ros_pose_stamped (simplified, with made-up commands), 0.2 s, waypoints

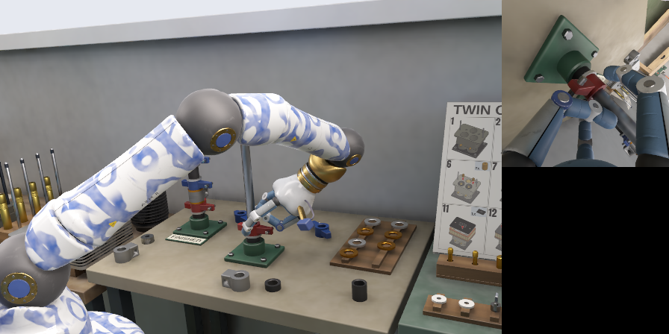R 514 -14 841, -36 63 -69, -34 60 72, 50, tips 0 29 103, 31 17 147, -31 18 147. Base. Camera -173 -727 1268, 66 69 -28, 70 -71 -9
pose: {position: {x: 0.5144, y: -0.0136, z: 0.8408}, orientation: {x: 0.236, y: -0.888, z: -0.381, w: 0.100}}
gripper: {position: 0.0502}
thumb: {thumb_x: 0.0000, thumb_y: 0.0287, thumb_z: 0.1027}
index: {index_x: 0.0305, index_y: 0.0174, index_z: 0.1472}
middle: {middle_x: -0.0307, middle_y: 0.0178, middle_z: 0.1466}
base: {forward: 0.0000, left: 0.0000, turn_left: 0.000}

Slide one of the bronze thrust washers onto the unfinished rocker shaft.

pose: {position: {x: 0.5177, y: -0.0212, z: 0.8472}, orientation: {x: 0.213, y: -0.891, z: -0.390, w: 0.093}}
gripper: {position: 0.0508}
thumb: {thumb_x: 0.0000, thumb_y: 0.0286, thumb_z: 0.1028}
index: {index_x: 0.0309, index_y: 0.0174, index_z: 0.1469}
middle: {middle_x: -0.0316, middle_y: 0.0173, middle_z: 0.1467}
base: {forward: 0.0000, left: 0.0001, turn_left: 0.000}
